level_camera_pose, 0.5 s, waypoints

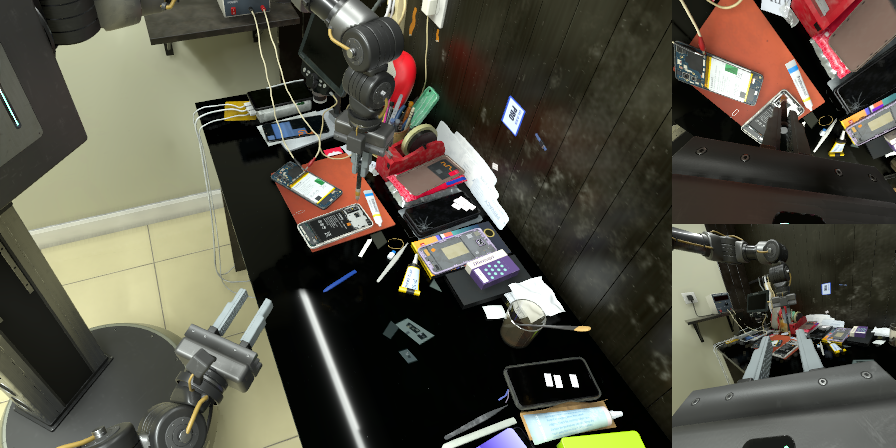R -101 685 438, 43 -11 90, 90 -6 -43, 34. L 80 758 823, 0 100 0, 88 0 -48, 9. Camera 879, 3 75 66, 100 -4 0
R475671359543489590590494457034 L520689456500600500588500452009

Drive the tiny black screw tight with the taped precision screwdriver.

R475671359543489590590494456034 L519689456499600500580500560000
